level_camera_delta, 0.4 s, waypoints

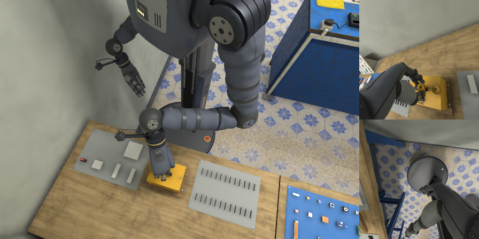R -200 776 526, 62 37 -70, -21 93 31, 96, tips 15 -12 123, 21 106 124, 4 106 125, -13 107 122, -28 104 102. L -80 709 143, -1 100 0, -24 0 97, 16, tips 14 -30 124, 25 -60 126, 6 -62 125, -10 -41 57, -22 -42 51. Base. Camera 847, -1 90 44, 100 1 0

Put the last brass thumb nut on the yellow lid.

R500500500500500500500 L575510475500463499486t502486496i498508497m500505498r500498499l501501500 B500500500
